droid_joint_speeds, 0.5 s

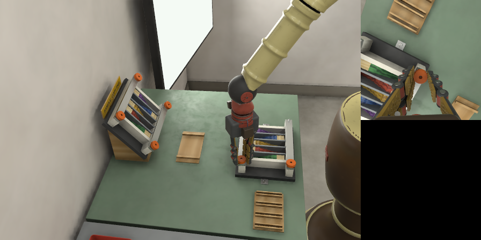R joints -21 9 37 98 0 36 -100, 502 183 79, 0 0 -100, 86 51 0, 27. Torso joints 181. Base. Camera 451 1081 1022, 20 -73 -65, -98 -19 -8

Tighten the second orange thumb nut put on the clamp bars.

[0.00, 0.00, 0.00, 0.01, 0.01, 0.00, 1.43, 0.83, 0.000, 0.000, 0.000, 0.000]
